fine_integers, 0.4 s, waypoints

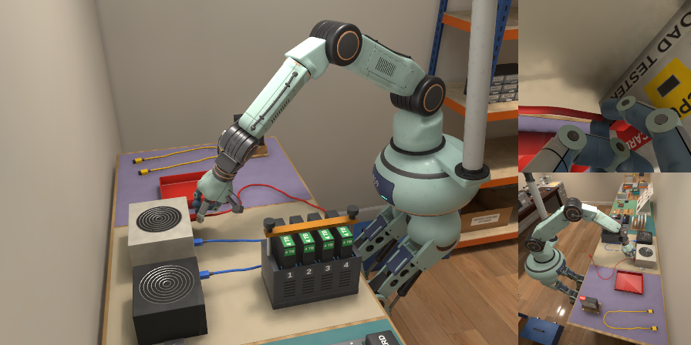R 646 156 55, 42 -19 -89, 91 9 41, 16, tips 0 29 102, 10 -1 145, -9 0 145. Base. Camera 693 1176 757, -17 -85 -49, -98 21 -2
64551,15607,5539,18544,19406,2187,1591,0,2852,10240,999,-87,14475,-932,-8,14488,0,0,0

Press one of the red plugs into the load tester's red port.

64098,15658,5571,18532,19367,2251,2131,0,2875,10264,-1072,788,13701,1295,632,13466,-18,-4,2
